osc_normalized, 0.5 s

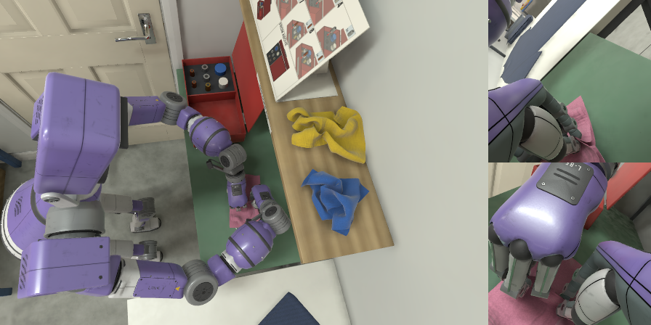R 552 -12 34, -7 2 -100, 2 100 2, 0, tips 17 38 124, 21 52 126, 2 51 124, -12 47 122. L 483 -10 34, 14 -2 -99, 2 100 -1, 0, tips 15 -41 124, 23 -52 125, 6 -51 126, -13 -48 122. Base. Camera 364 -248 1113, 15 34 -93, 98 -15 11

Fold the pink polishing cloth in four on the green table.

[-0.131, 0.025, 0.267, 0.000, 0.000, 0.000, 1.00, 0.000, 0.000, 0.000, 0.000, 0.000, 0.000, 0.000, 0.000, 0.000, 0.000, 0.000, 0.000, -0.140, 0.025, 0.262, 0.000, -0.005, 0.013, 1.00, 0.000, 0.000, 0.000, 0.000, 0.000, 0.000, 0.000, 0.000, 0.000, 0.000, 0.000, 0.000, 0.000, 0.000, 0.000]
